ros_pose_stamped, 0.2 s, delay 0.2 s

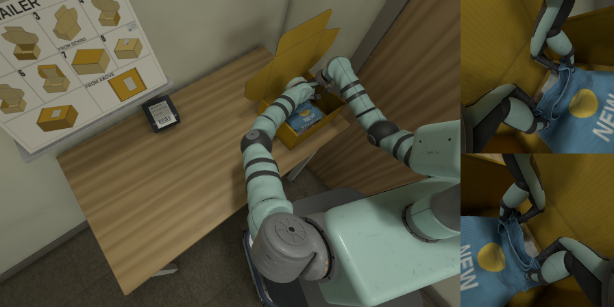R 597 -170 60, -24 -8 -97, 73 64 -24, 2, tips 14 28 106, 18 43 106, 3 42 105. L 565 -76 60, -24 -9 -97, -97 5 24, 3, tips 13 -24 105, 17 -40 105, 4 -41 104. Base. Camera 66 353 897, 40 -14 -91, -28 -96 3
right_pose: {position: {x: 0.5968, y: -0.1703, z: 0.0599}, orientation: {x: -0.412, y: -0.902, z: 0.088, w: 0.094}}
right_gripper: {position: 0.0021}
right_thumb: {thumb_x: 0.0139, thumb_y: 0.0279, thumb_z: 0.1055}
right_index: {index_x: 0.0180, index_y: 0.0429, index_z: 0.1058}
right_middle: {middle_x: 0.0028, middle_y: 0.0423, middle_z: 0.1053}
left_pose: {position: {x: 0.5649, y: -0.0764, z: 0.0601}, orientation: {x: 0.686, y: -0.716, z: -0.052, w: 0.120}}
left_gripper: {position: 0.0031}
left_thumb: {thumb_x: 0.0126, thumb_y: -0.0245, thumb_z: 0.1055}
left_index: {index_x: 0.0174, index_y: -0.0398, index_z: 0.1047}
left_middle: {middle_x: 0.0037, middle_y: -0.0406, middle_z: 0.1043}
base: {forward: 0.0000, left: 0.0000, turn_left: 0.000}

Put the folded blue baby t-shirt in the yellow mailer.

right_pose: {position: {x: 0.5982, y: -0.1698, z: 0.0587}, orientation: {x: -0.412, y: -0.902, z: 0.091, w: 0.094}}
right_gripper: {position: 0.0000}
right_thumb: {thumb_x: 0.0148, thumb_y: 0.0527, thumb_z: 0.0955}
right_index: {index_x: 0.0161, index_y: 0.0279, index_z: 0.0998}
right_middle: {middle_x: 0.0037, middle_y: 0.0364, middle_z: 0.1023}
left_pose: {position: {x: 0.5661, y: -0.0764, z: 0.0578}, orientation: {x: 0.686, y: -0.715, z: -0.052, w: 0.120}}
left_gripper: {position: 0.0000}
left_thumb: {thumb_x: 0.0147, thumb_y: -0.0495, thumb_z: 0.0964}
left_index: {index_x: 0.0164, index_y: -0.0273, index_z: 0.0992}
left_middle: {middle_x: 0.0044, middle_y: -0.0346, middle_z: 0.1016}
base: {forward: 0.0001, left: 0.0000, turn_left: 0.000}
